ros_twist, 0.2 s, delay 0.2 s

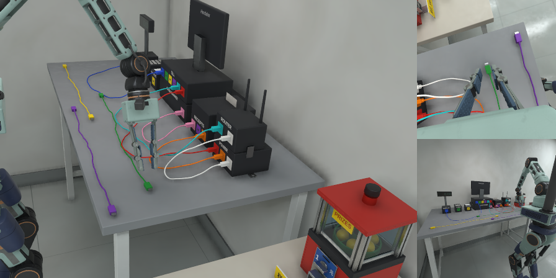R 461 -311 929, 1 -44 -90, -100 -1 -1, 28. Base. Camera 156 -1297 1547, 40 79 -46, 91 -41 8

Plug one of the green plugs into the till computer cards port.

twist: {linear: {x: 0.000, y: -0.003, z: -0.015}, angular: {x: 0.01, y: 0.00, z: -0.01}}
gripper: {position: 0.028}
cmd_vel: {linear: {x: 0.000, y: 0.000}, angular: {z: 0.00}}
